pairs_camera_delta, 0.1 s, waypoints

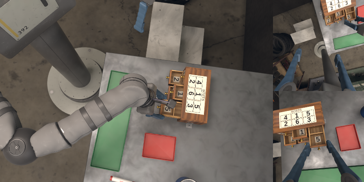R 91 60 939, 40 25 88, -14 97 -21, 59. L 47 -254 792, 0 21 98, -57 80 -17, 124. Camera 1860, 0 -21 -98

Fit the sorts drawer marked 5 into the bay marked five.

R: position x=+1 y=+0 z=+2 rotation rx=-0.4 ry=-0.1 rz=+0.0 grip=-10 | L: position x=+0 y=+0 z=+0
